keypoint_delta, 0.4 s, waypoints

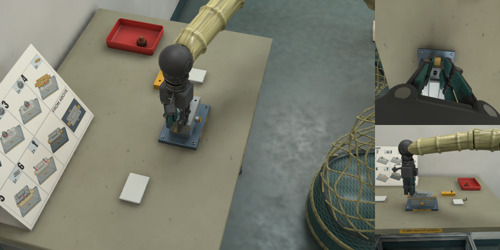R -28 1036 901, 0 100 1, -88 0 47, 22. Camera 1132, 0 76 65, 100 0 0

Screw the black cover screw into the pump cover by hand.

R519500500492500532506500465
